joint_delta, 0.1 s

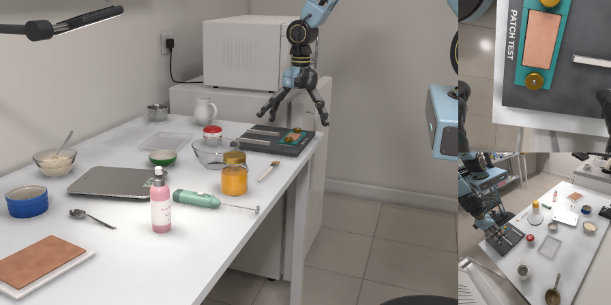R joints 53 38 23 116 152 -31 168, 545 -327 77, 0 0 -100, 100 5 0, 152, tips 0 -91 176, 30 123 158, 0 88 179, -30 124 157. Torso joints 482. Camera 264 1147 492, 32 -89 -34, -94 -34 0

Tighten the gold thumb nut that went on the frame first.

R535512545500447488352486t500510499i500501499m500490499r500500500
